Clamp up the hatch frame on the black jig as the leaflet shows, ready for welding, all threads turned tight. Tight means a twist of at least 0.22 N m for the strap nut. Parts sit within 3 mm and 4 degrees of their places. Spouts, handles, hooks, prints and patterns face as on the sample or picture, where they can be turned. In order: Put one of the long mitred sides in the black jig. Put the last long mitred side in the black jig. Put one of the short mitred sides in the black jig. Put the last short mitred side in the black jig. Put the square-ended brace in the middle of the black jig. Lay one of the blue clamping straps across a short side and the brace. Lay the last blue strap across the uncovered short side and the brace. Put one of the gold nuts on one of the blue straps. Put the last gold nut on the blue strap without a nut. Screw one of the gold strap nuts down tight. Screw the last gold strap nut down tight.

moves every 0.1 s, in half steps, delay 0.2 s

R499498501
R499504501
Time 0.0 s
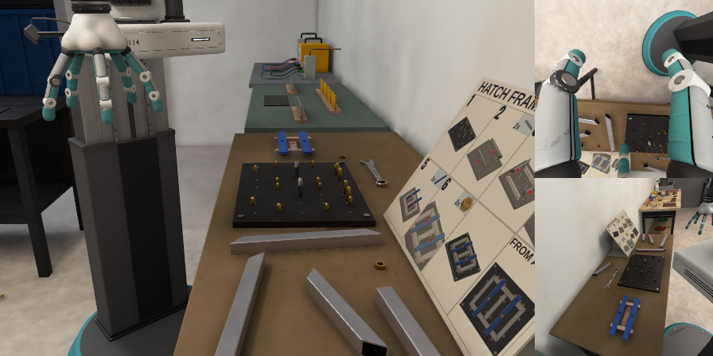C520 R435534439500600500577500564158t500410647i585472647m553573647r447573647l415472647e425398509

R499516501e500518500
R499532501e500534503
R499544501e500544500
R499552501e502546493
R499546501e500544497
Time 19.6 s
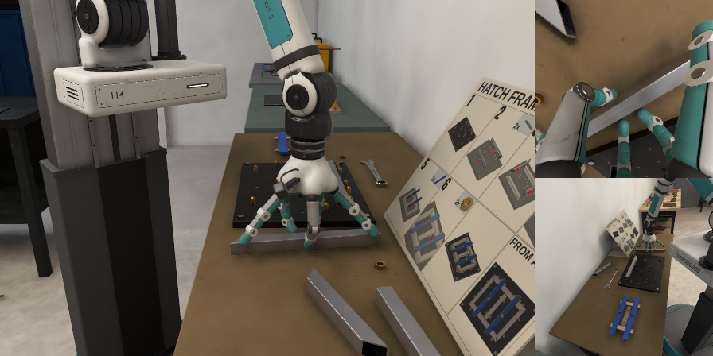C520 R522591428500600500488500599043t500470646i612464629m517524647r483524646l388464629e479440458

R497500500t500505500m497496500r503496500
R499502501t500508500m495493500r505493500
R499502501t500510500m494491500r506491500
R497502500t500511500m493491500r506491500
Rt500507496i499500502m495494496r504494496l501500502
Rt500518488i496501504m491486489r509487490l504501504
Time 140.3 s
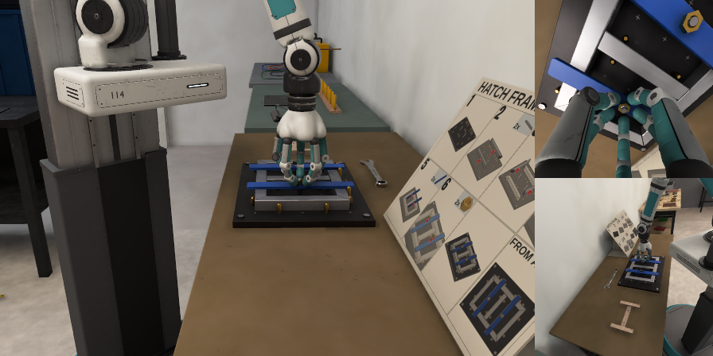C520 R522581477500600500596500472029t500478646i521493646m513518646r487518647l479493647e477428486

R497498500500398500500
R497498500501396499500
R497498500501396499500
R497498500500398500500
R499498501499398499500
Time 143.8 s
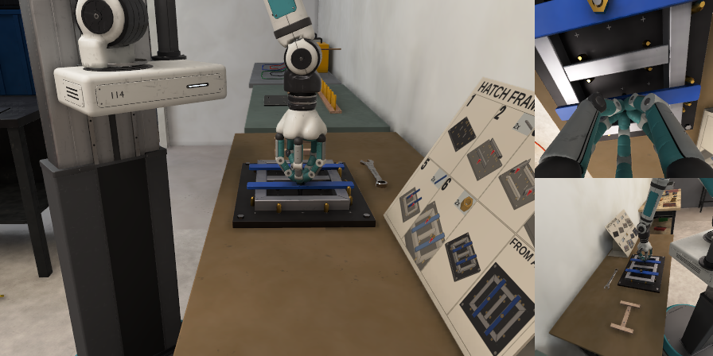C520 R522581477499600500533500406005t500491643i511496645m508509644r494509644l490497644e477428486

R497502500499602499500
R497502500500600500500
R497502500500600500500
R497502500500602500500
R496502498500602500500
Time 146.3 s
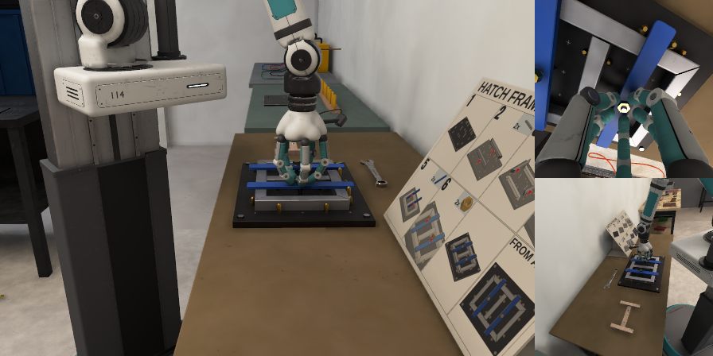C520 R522581477499600500458500409027t500478646i521493647m513518646r487518647l479493647e477428486

R499498501501402499500
R497498500501402499500
R496498498500402500500
R497498500500404500500
R499498501500404500500
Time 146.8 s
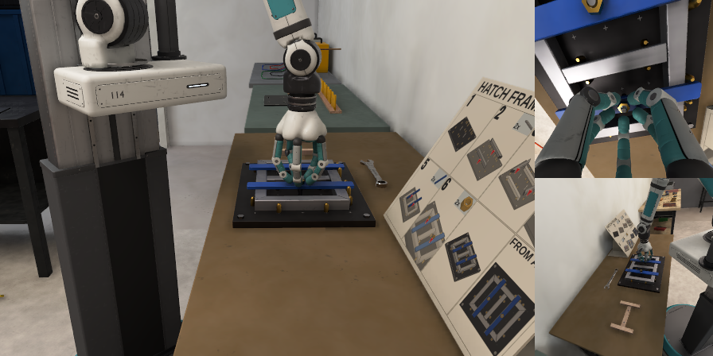C520 R522581477500600500547500412027t500478646i521493647m513518646r487518647l479493647e477428486

R497498500500410500500
R497500500500442500500
R497502500
R497502500
hold
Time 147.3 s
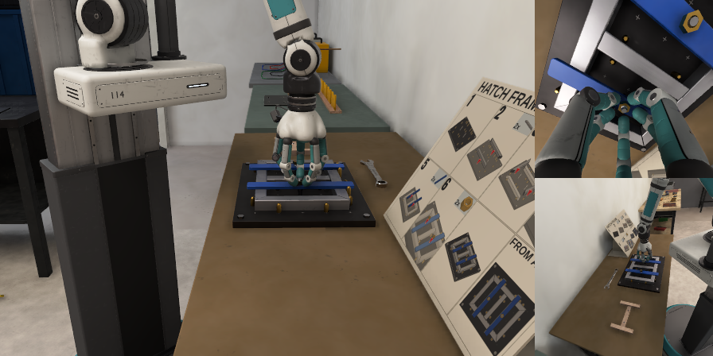C520 R522582477500600500593500464027t500478646i521493647m513518646r487518647l479493647e477428486

hold
Rt500503500i496501500m498497500r502497500l503501500
Rt500505500i495501500m497496500r503496500l505501500
Ri495501500r503495500
Rt500505500i495502500m497496500r501499499l505502500
Rt500505500i495502500m497496500l505502500
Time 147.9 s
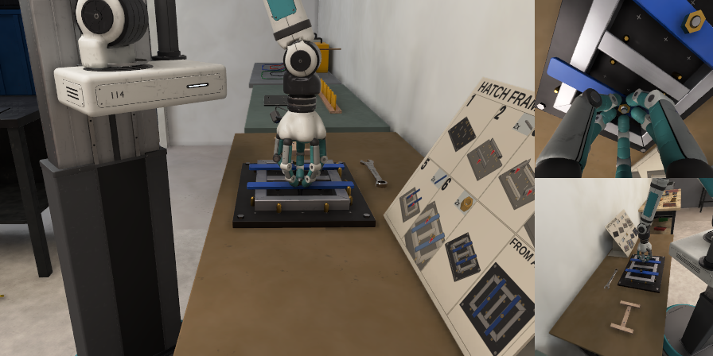C520 R522582477500600500593500463022t500482647i518494647m511515647r488516647l482494647e477428486

Rt500505500i497501500m497496500r500501499l505502500
Rt500501500m500499500r501499500l501500500
Rt500512493i481506488m490485489r511485491l517505489
Rt500523483i467511473m481473474r520473477l532510474
Rt500531475i459513460m476466461r523469466l540513461
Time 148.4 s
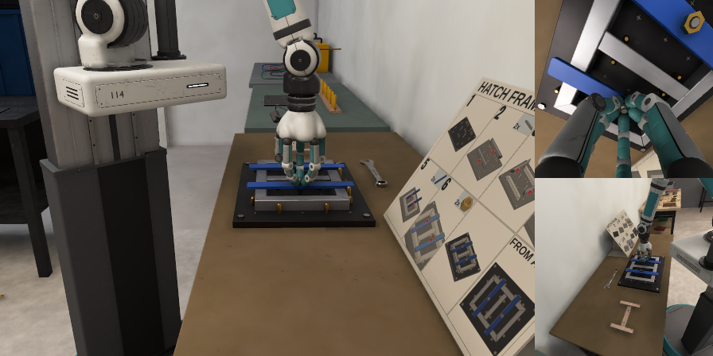C520 R522582477500600500593500463016t500485647i515495648m509513647r489514646l486496647e477428486

R497504500500522500500t500524481i465511466m479471468r520473470l535512467
R499506499500564500500t500524480i464511465m479471466r520472468l536512465
R497506497500594500500i464511464m478470465l536512464
R499506496500602500500
R499508496500604500500
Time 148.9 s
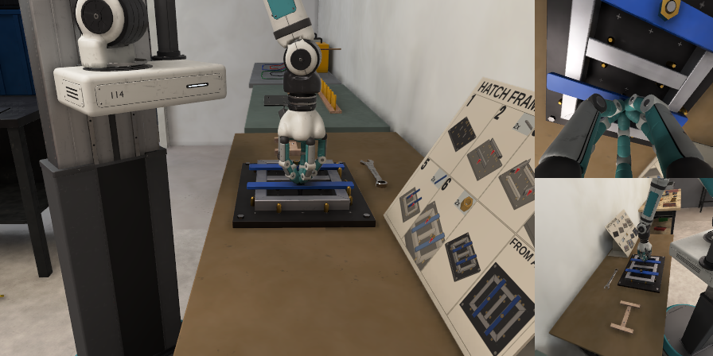C520 R523581477500600500578500437004t500491644i510497645m506508644r493509644l489496645e477428486

R500508494500608500500
R500508494499594499500
R500508494499552499500
hold
hold
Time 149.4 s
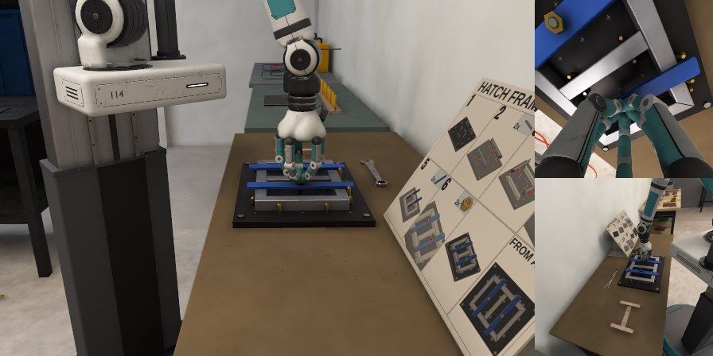C520 R522581477500600500501500400005t500491644i510495645m508507644r495510644l489497645e477428486

R500508494499548501500
R499510493500586500500
R499510493500564500500
Rl537507464
hold
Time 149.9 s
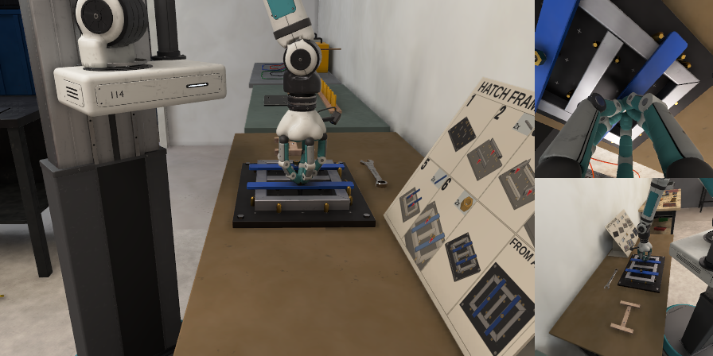C520 R522581477500600500463500407006t500491643i509493645m510506644r497511644l489500645e477428486

hold
R499510493500546500500
R496510493500586500500
R496510493501566501500r516469468
R496510493501526501500l538503465
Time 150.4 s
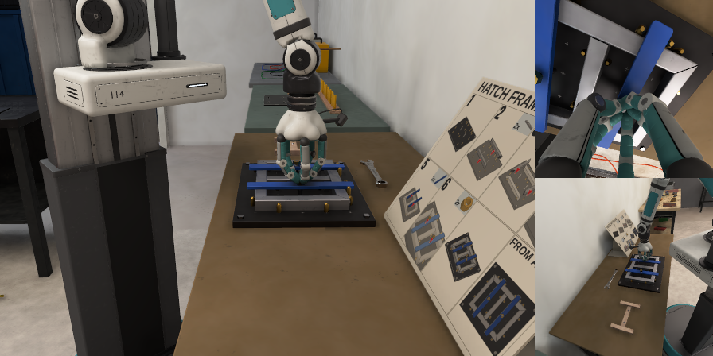C520 R522581477500600500440500420007t500490643i509493645m512504644r499512643l488502644e477428486

hold
hold
R496506493499502501500t500523483i467515468m474476469r513471472l535502469
R496502493t500511492i481510484m483487484r506482486l522499484
R497492491t500495501i501503498m496504498r494498499l500494498
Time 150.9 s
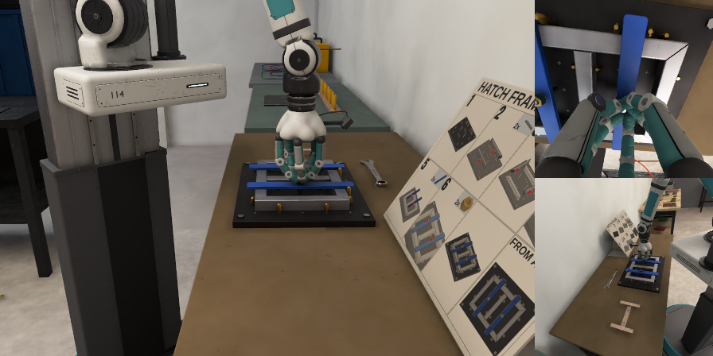C520 R522581477500600501426501433007t500490643i509492645m513503644r500512643l489504644e477428485

R496482493t500488504i511500502m502513503r488507504l490491503
R499474501500496500500t500489503i511500502m503514504r488511506l488492503
R498472518500490500500m503510503r491507505l491494503
R499478540500480500500i504500501m501505501
R498486557500470500500l500498500
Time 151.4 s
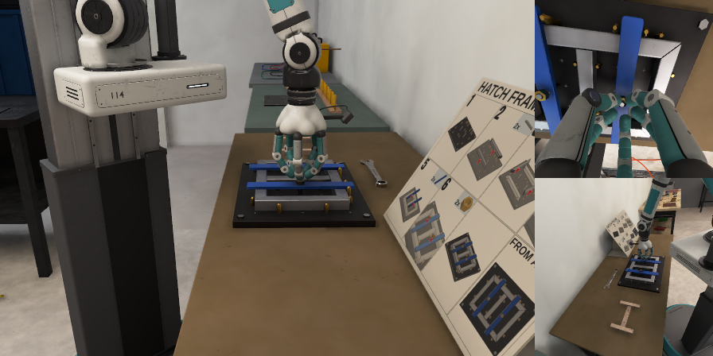C520 R522577477500600500427500432024t500479646i519493646m513515646r490517646l480496646e474426486

R498494565500466500500
R498496568500464500500
R498498568500462500500
R498500568500464500500
R498506565500466500500
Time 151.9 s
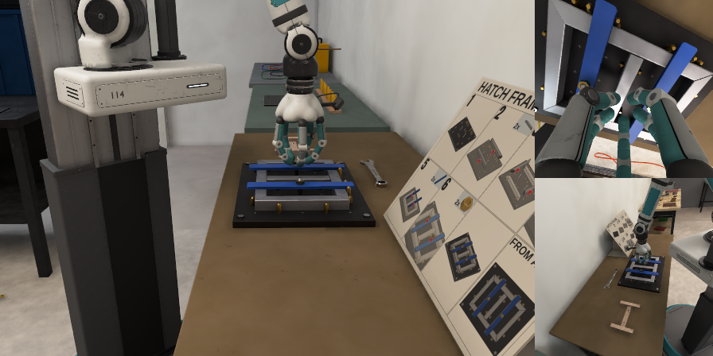C520 R522575493500600500450499413028t500478646i521493647m513518646r487518647l479493647e472424494

R498510559503468500500
R499512542503476500500
R498514524501480499500
R497510508500450500500
R496504501500414500500
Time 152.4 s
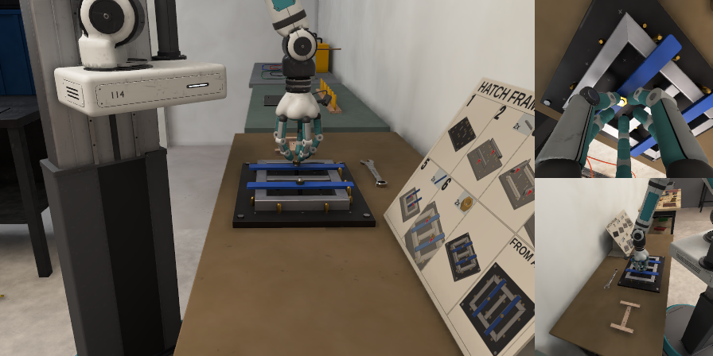C520 R522577508499600500477499403028t500478646i521493647m513518646r487518647l479493647e474425502

R499502499500398500500
R499502499500394500500
R497502500501396501500
R497502500501398501500
R499502499501398499500
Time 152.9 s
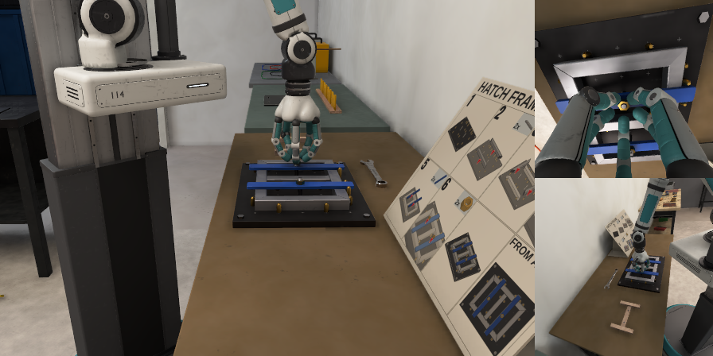C520 R522579509500600499556499417028t500478646i521493647m513518646r487518647l479493647e475426503

R499502499501398499500
R497502500500398500500
R497502500500398500500
R497502500500398500500
R497502500500398500500
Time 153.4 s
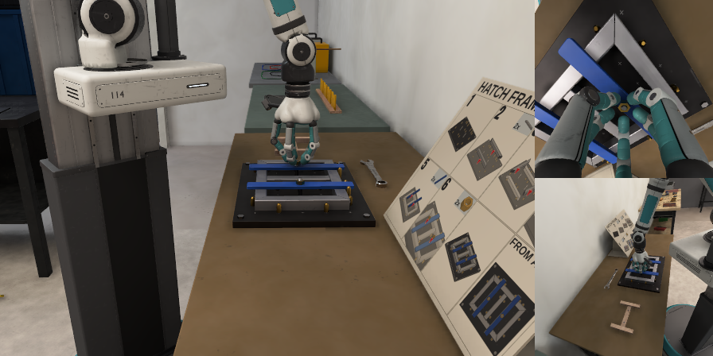C520 R522580509500600500600500499028t500478646i521493647m513518646r487518647l479493647e476427503

R497500500500398500500
R499500499500398500500
R499502499500398500500
R497502500500398500500
R497500500501398499500
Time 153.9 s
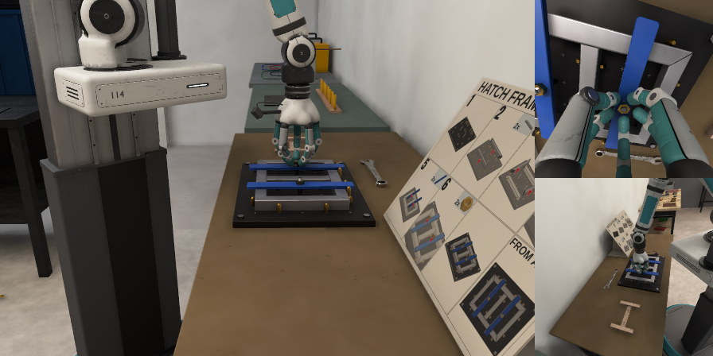C520 R522581509500600500558500582028t500478646i521493647m513518646r487518647l479493647e476427503

R497500500501398499500
R499498499499398499500
R500498500499398499500
R499498501500398500500
R497498500500400500500
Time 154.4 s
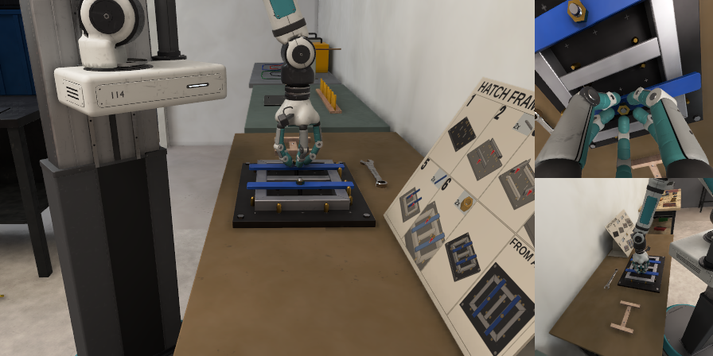C520 R522581509500600500466500594028t500478646i521493647m513518646r487518647l479493647e477427503

R497498500500400500500
R497498500500398500500
R497500500500404500500
R499500499500440500500
R499498499
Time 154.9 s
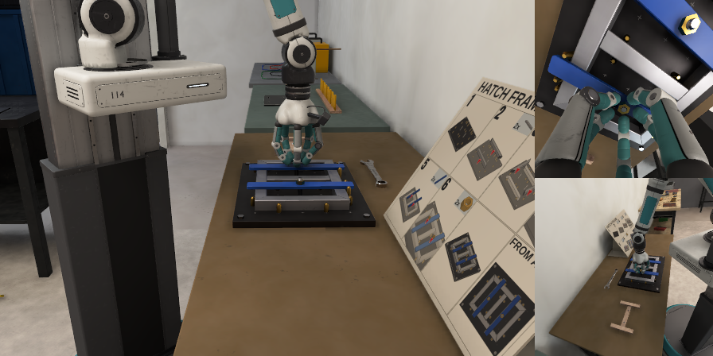C520 R522581509500600500404500526028t500478646i521493647m513518646r487518647l479493647e477427503

hold
hold
R497498500500504500500t500501500i498501500m499499500r501498500l501501500
R497498500500506500500t500504500i495502500m497496500r503495500l505502500
R497498500501510499500
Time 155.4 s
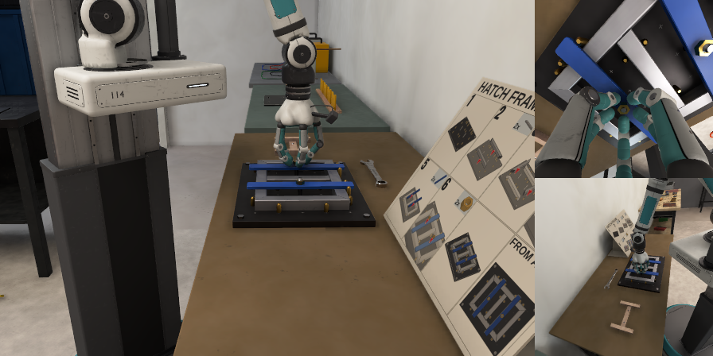C520 R522581509500600500400500510028t500478646i521493647m513518646r487518647l479493647e477427503

R497500500501518499500t500504500i495502500m497496500r504495499l505502500
R499500499500552500500t500504500i496501500m497496500l505502500
R499498499500586500500t500501500i499500499m499499499r501499499l501500499
R497498500500600500500t500503498i494502497m497496497r504495497l506502497
R497498500500604500500t500506496i490503494m494492494r506490494l511503494
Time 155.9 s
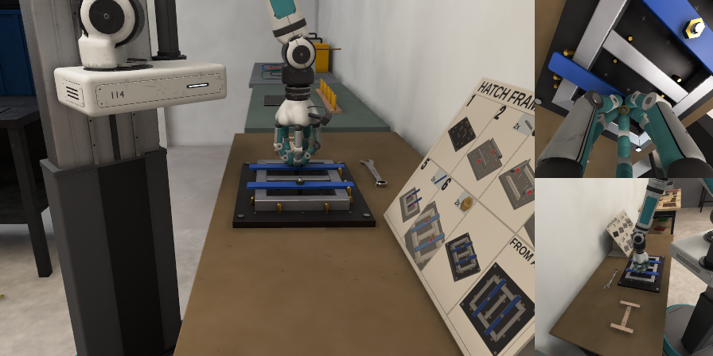C520 R522581509500600501408500539016t500483647i515495647m510513647r491513647l484495647e477427503

R499498499500604500500t500508495i487504492m492490493r508488492l513504492
R499498499500604500500t500507496i488505493m493492494r507488492
R499498499500604500500t500506497i489505493
R499498499500604500500
R499496499500604500500
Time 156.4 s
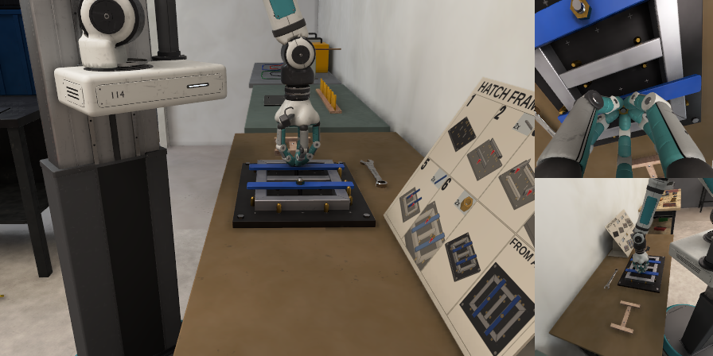C520 R522581509500600501481500598013t500485645i513495645m509511645r493513646l486495646e477427503

R499496499500604500500r506487492
R499498499500604500500m493492494
R499498499500604500500
R496496498500604500500
R496496498500604500500
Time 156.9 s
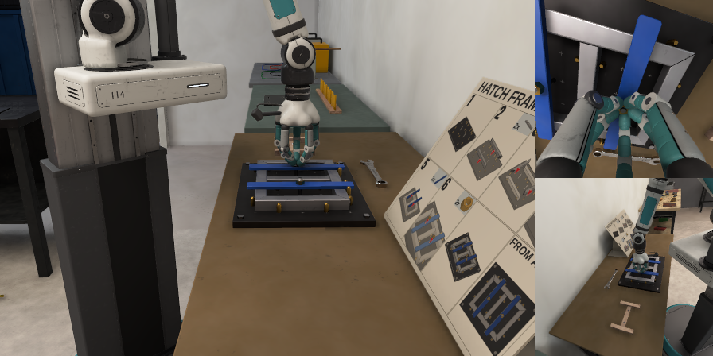C520 R523582509501600500571500570013t500485645i513495645m509511645r492513646l486495646e477427503

R496498498500604500500
R496498498500604500500
R496496498500604500500
R496496498500604500500l511505493
R496498498500604500500
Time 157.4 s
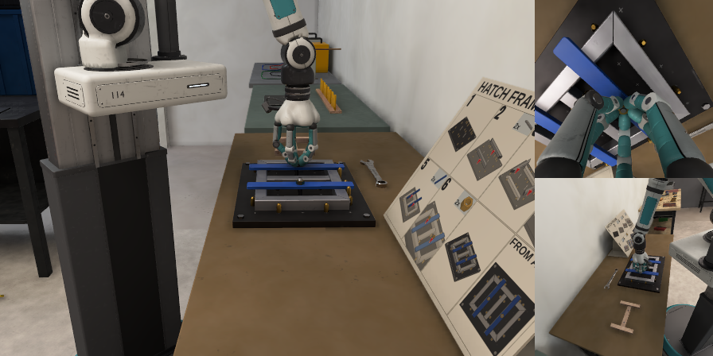C520 R523582509501600500598499480013t500485645i513495645m509511645r492513646l486495646e477427503

R496498498501604501500
R496496498501604501500
R494496500500604500500
R496496501500604500500
R496496501500604500500
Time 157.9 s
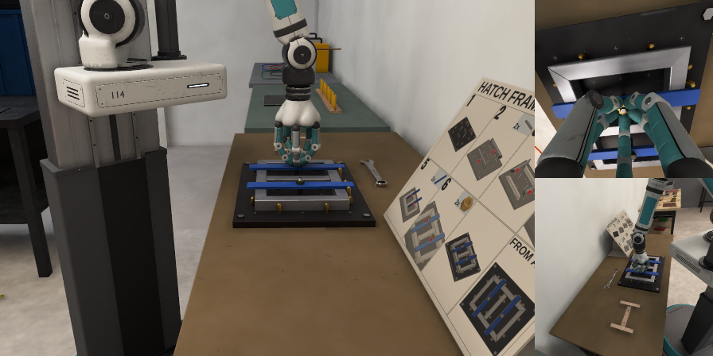C520 R523582509500600500538500407013t500485645i513495645m509511645r492512646l486495646e477428503

R496496501500604500500
R496496501500604500500t500505497m492493494r506487492l511505494
R497496500500606500500
R497496500500604500500
R496496501500604500500
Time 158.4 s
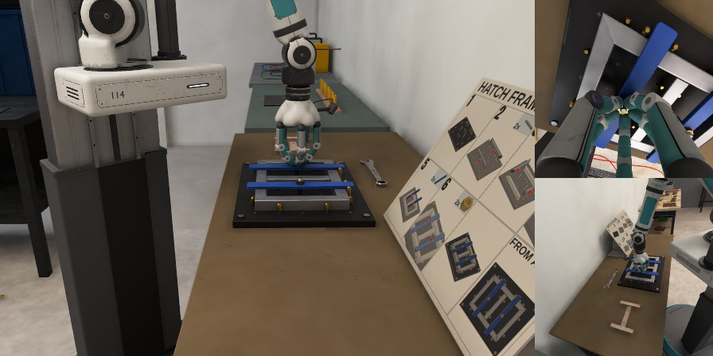C520 R522582509500600500444500417013t500485645i513495645m509511645r492512646l486495646e477428503

R499496501500578500500
R499496501500534500500
hold
hold
R499496501500496500500t500504498i492504495m495495496r504490494l508504495
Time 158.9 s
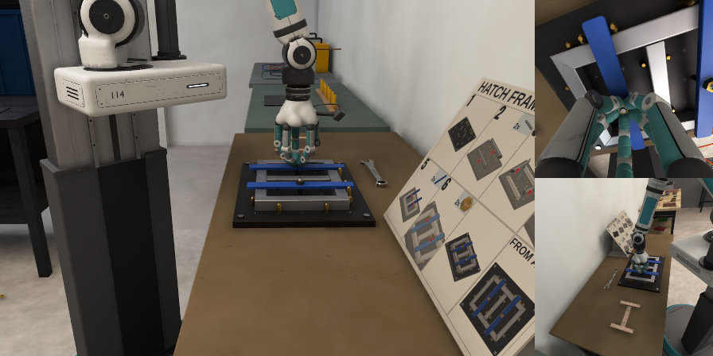C520 R522582509499600500405500468013t500485645i513495645m508511645r492512646l485495646e477428503

R499496501500490500500t500501500i498501499m498499499r501497499l502501499
R499496501500478500500t500499500i501500500m500501500r500501500l499500500
R497496500500462500500
R497498500500436500500t500499500i500499500m500500499r500500499l499500500
R497498500501412499500t500499500i501499500m501500500r499500500l499500500
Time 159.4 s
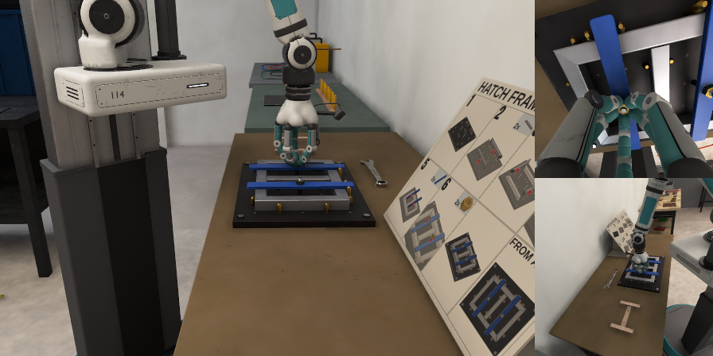C520 R522581509499600500410499457015t500484645i515495646m509512645r491514647l484495646e477428503

R497498500501400499500t500496500i503498500m503503500r498503500l497499500
R497498500500398500500i503498499
R497500500500396500500t500498500
R497500500500396500500t500499500i503499500m501502500r498502500l498499500
R497498500500398500500t500499501i503500501m501502501r497502500l498499500
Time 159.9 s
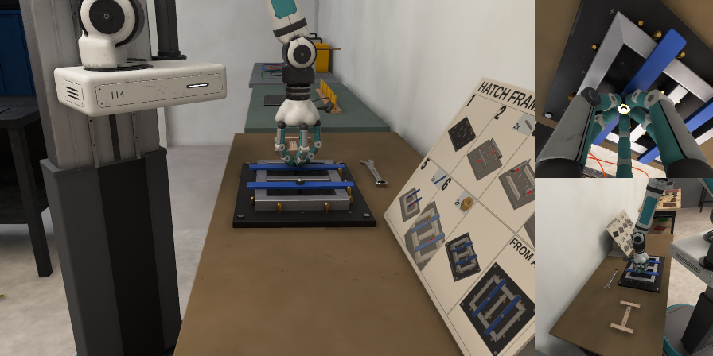C520 R522581509499600500474500404022t500480645i517494645m511515645r490516646l482494646e477428503

R497498500500398500500t500498501m501502501
R499498499500398500500m501502501
R499498499500398500500
R499498499500398500500l499500500
R497498500500396500500
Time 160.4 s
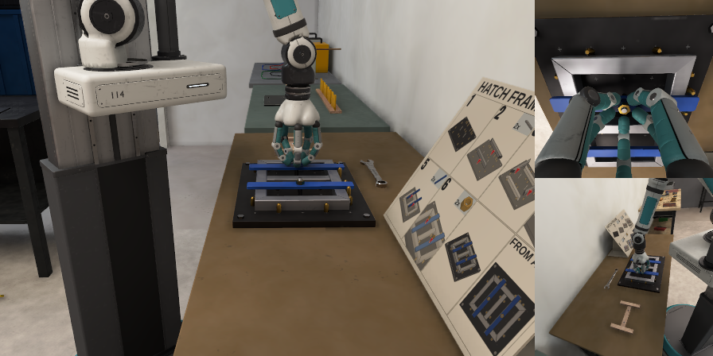C520 R522581509500600499565500424027t500478646i520494646m513517646r487518646l480493646e477428503

R497498500500396500500
R497498500500398500500
R499498499500398500500
R499498499500398500500
R497498500500398500500
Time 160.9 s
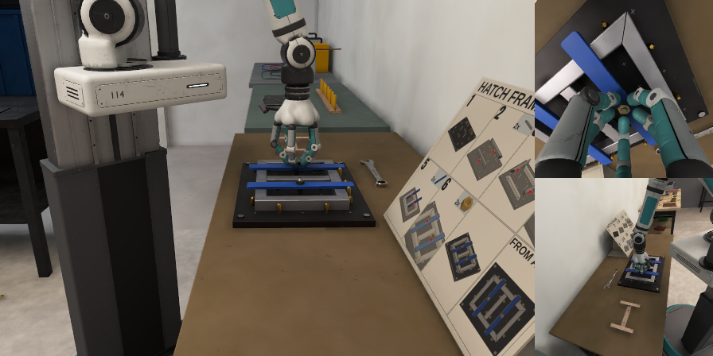C520 R522581509500600499599500511028t500478646i520494646m513517646r487518646l479493646e477427503

R497498500500398500500
R497498500500396500500
R499498499500396500500
R499498499500398500500
R499498501500398500500
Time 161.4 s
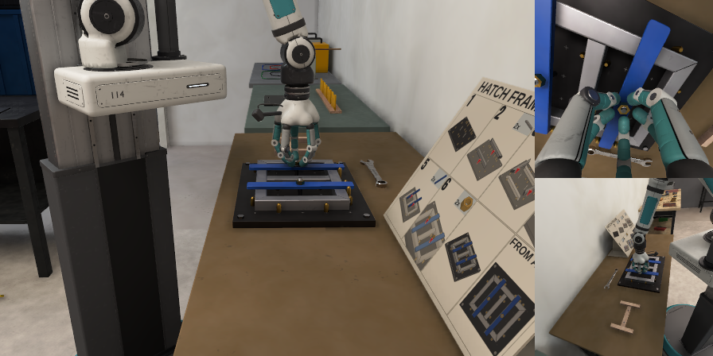C520 R522581509500600500547500588028t500478646i520494646m513517646r487518646l479493646e477427503

R499498501500398500500
R497498500500398500500
R497498500500396500500
R497498500500404500500
R499498499500440500500
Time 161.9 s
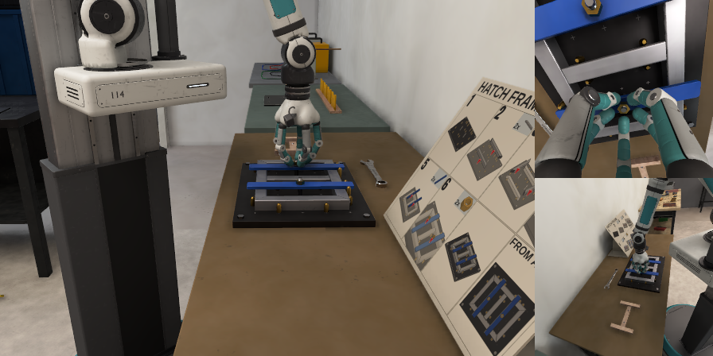C520 R522581509500600500454500589028t500478646i520494646m513517646r487518646l479493646e477427503

hold
hold
R497500500
Rt500501500i499500500m500500501r500499500l501500500
R497498500500502500500t500504500i496501500m498497500r502497500l504501500
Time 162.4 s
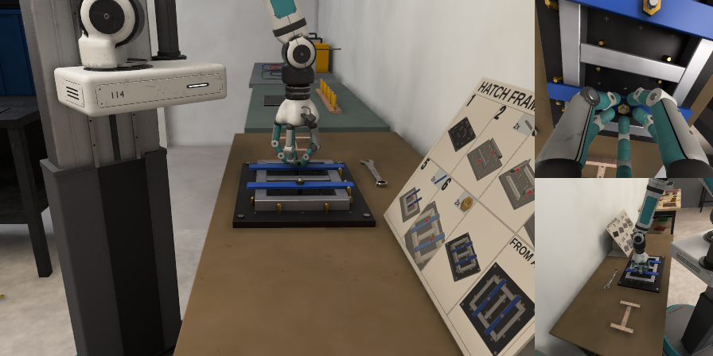C520 R522581509500600500425500567028t500478646i520494646m513517646r487518646l479493646e477427503

R497498500500506500500
R497498500500510500500t500505500i496501500m497496500r503497500l504502500
R497498500500518500500t500504500i496501500m497496500r503496500l505502500
R499498499500552500500t500504500i496501500m497496500
R499498499500586500500t500501499i498501499m499498499r501498499l502501499
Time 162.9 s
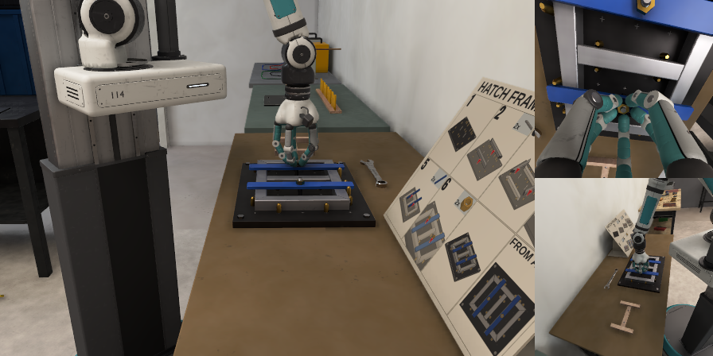C520 R522581509500600500429500571019t500483646i516495646m511514647r489515646l483494647e477427503

R497500500500602500500t500504497i494502496m496495496r503495496l506502496
R497500500500604500500t500508495i489504493m493491492r506491493l511503493
R497498500500604500500t500509495i489505493m492491493r506491494l512502493
R497498500499606499500m494492495
R497500500499606499500t500506497i492503496m496495497r503495497l509500495
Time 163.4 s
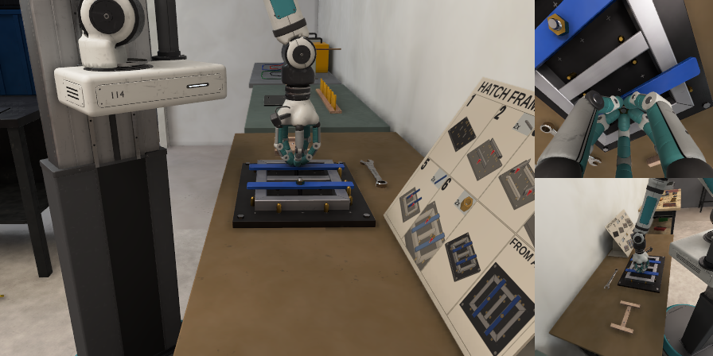C520 R522581509500600500505500600012t500485645i513495645m508511645r492511644l486497645e477427503

R497504500500604500500t500502500i495501498l505501498
R497504500501604501500t500502499i494502497m497496497r503496497l506501497
R497504500500604500500t500503498i493502496m496495496r504495496l507502496
R497504500500604500500t500504498i492502495m496494496r505494496l509502495
R496504498500606500500
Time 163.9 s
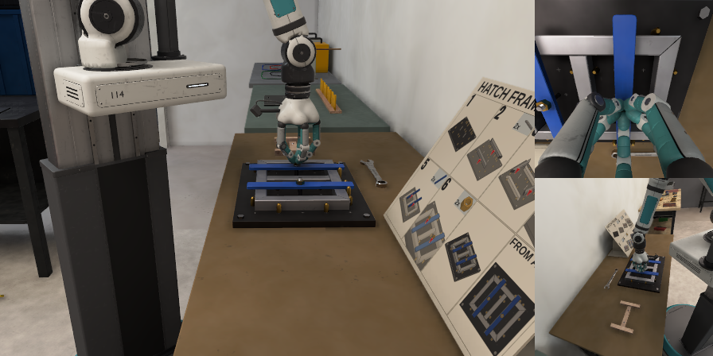C520 R522581509500600500586500551006t500489644i511497644m506509643r493510643l488497644e476427503

R496504498500606500500
R496504498500604500500
R496504498500604500500
R496504498500606500500
R496504498500606500500
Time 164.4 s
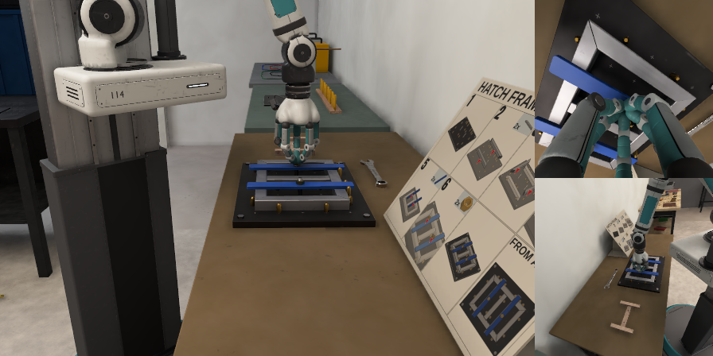C520 R523581509500600499590500456005t500490643i511497644m507509643r493510644l488497644e476427503

R497504500500604500500
R497504500500604500500
R497504500500604500500
R497504500500606500500
R497504500500606500500
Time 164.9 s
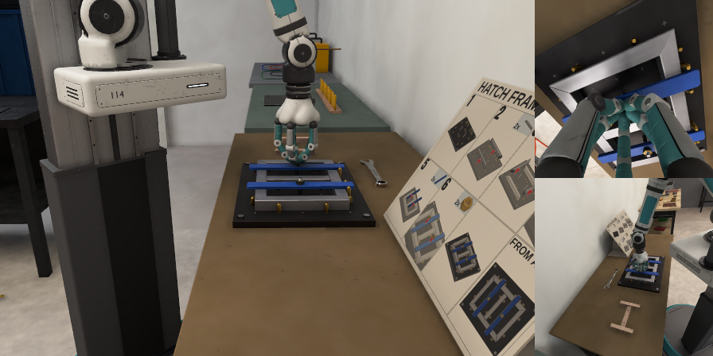C520 R523581509499600500512500401005t500490643i511497644m507508643r493510644l488497644e477427503

R497504500500604500500
R497504500499604499500
R497504500499606499500
R497504500500598500500
R497504500500560500500
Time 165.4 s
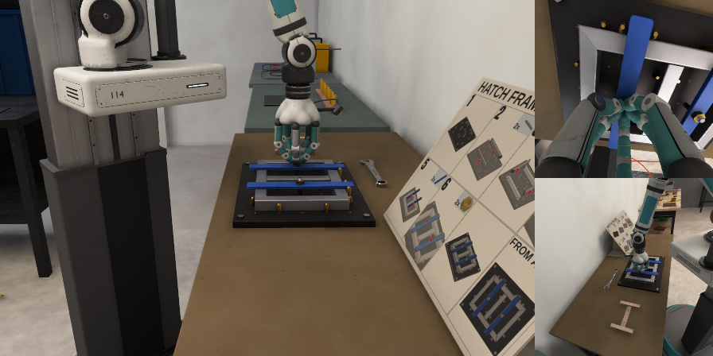C520 R522581509500600500424500435005t500490643i511497644m507509643r494510644l488497644e477427503

R497504500500522500500
hold
hold
R497504500500494500500t500501499i494502496m496495497r503495497l507501496
R497504500500488500500t500496501i500500499m500501499r499500499l500499499
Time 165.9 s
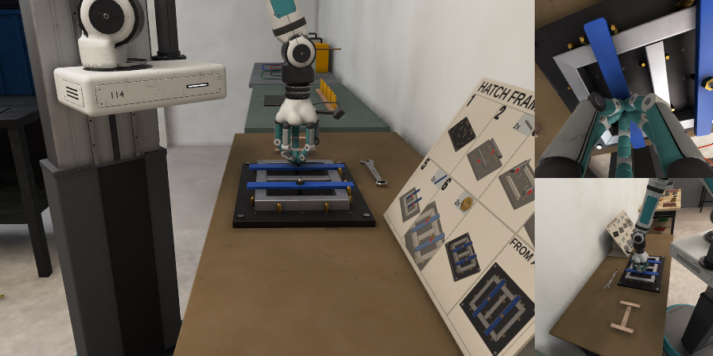C520 R522581509500600500405500468005t500490643i511497644m507508643r494510644l488497644e476427503

R497504500500478500500t500490503i508497502m505507502r495506502l493497502
R497504500500464500500t500488504i510497503m506510503r494509503l490496503
R497502500500434500500t500487504i509497503
R499498499500410500500t500494502r497504502
R499498499500400500500t500499500
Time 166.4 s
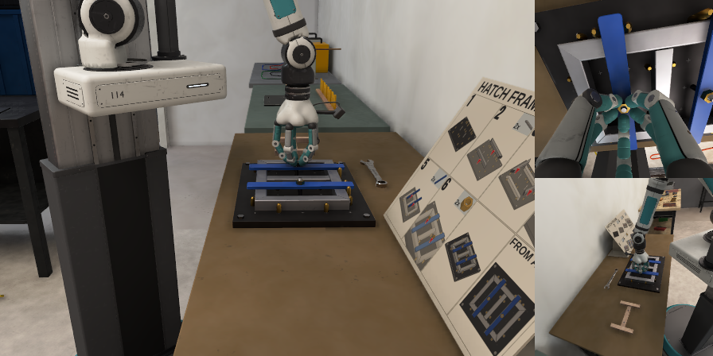C520 R522581509500600500415500448022t500480646i518494646m511515645r489515645l482494646e477427503

R497498500500396500500
R497498500500396500500
R497498500500398500500
R499498499500398500500
R499498499500396500500
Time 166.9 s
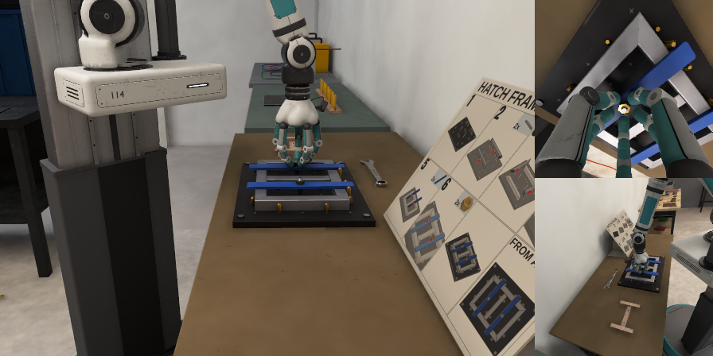C520 R522581509500600500493500400028t500477647i521493647m513518646r487518647l479493647e477427503

R499498499500396500500
R497500500500398500500
R497500500500398500500
R497498500500396500500
R497498500500396500500
